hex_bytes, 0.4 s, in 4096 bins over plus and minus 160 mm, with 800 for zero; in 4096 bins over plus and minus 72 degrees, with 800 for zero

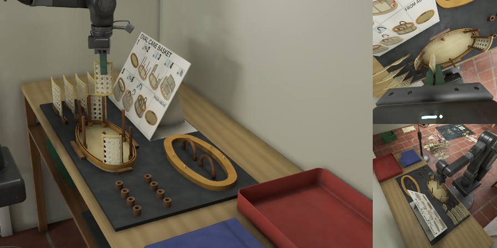R -249 563 1538, 0 100 0, 10 0 -99, 3. Base. Camera 824, 2 44 90, 100 -4 0

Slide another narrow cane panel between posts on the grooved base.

A07D3477C80080746AFFF800800800
